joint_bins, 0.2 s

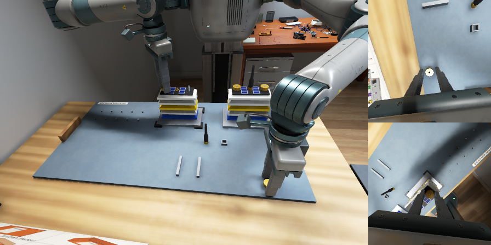R joints 91 47 -87 129 93 -93 137, 471 -204 1012, 0 0 -100, -82 -57 0, 33. L joints 83 17 -92 63 85 -83 -44, 748 122 888, 0 0 -100, -100 0 0, 40. Torso joints 732. Base. Camera 1049 -15 1344, -75 -17 -64, -15 98 -9

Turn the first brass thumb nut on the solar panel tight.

126 128 128 128 126 128 41 66 127 128 128 127 127 129 128 80 131 128 128 128
